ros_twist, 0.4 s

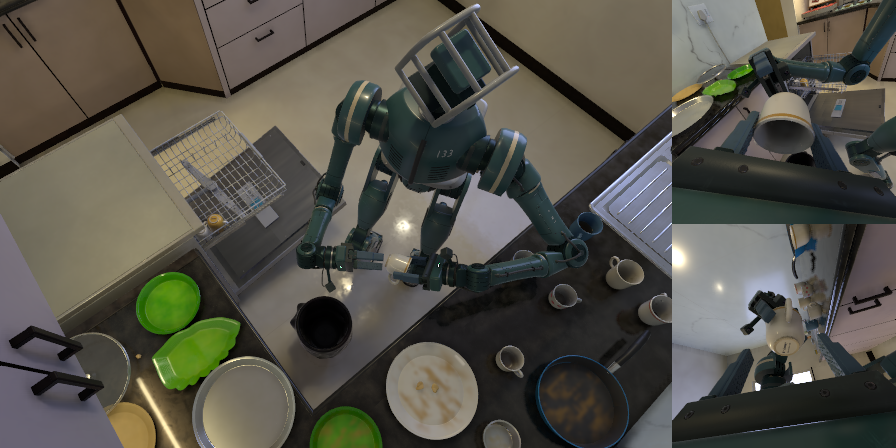R 401 3 985, -30 95 5, -10 2 -99, 88. L 388 67 982, 14 -94 -33, -88 3 -47, 67. Base. Camera 851 72 2158, -39 -18 -90, -41 91 0

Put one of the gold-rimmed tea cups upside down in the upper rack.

right_twist: {linear: {x: -0.033, y: 0.095, z: 0.003}, angular: {x: 0.00, y: 0.00, z: 0.00}}
right_gripper: {position: 0.088}
left_twist: {linear: {x: 0.000, y: 0.000, z: 0.000}, angular: {x: 0.00, y: 0.00, z: 0.00}}
left_gripper: {position: 0.057}
cmd_vel: {linear: {x: 0.000, y: 0.000}, angular: {z: 0.000}}
